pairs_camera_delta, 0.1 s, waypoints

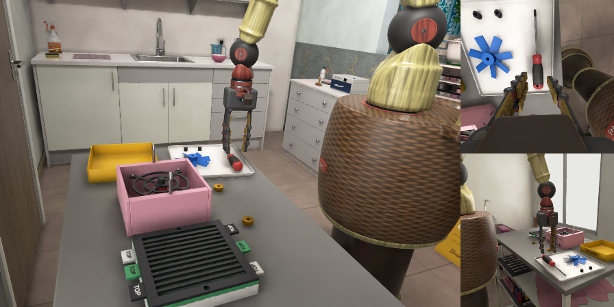R 18 -25 1019, -8 93 37, 96 -3 27, 46. Camera 434, 7 -92 -37

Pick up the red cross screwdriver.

position x=-1 y=+14 z=+16 rotation rx=+0.0 ry=-0.5 rz=-0.3
